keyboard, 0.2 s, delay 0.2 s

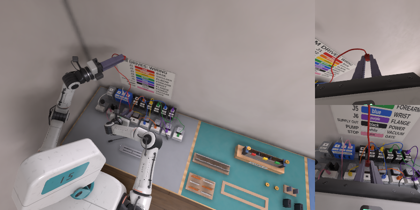R -162 1101 592, 32 58 74, 92 0 -40, 17. L -166 647 652, 80 3 60, 23 -94 -27, 17. Base. Camera 1274, 2 86 51, 100 -3 0

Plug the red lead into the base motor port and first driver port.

R> d2 f14 s1 q1 x17 L> a10 f31 w22 i3 q3 j14 x17
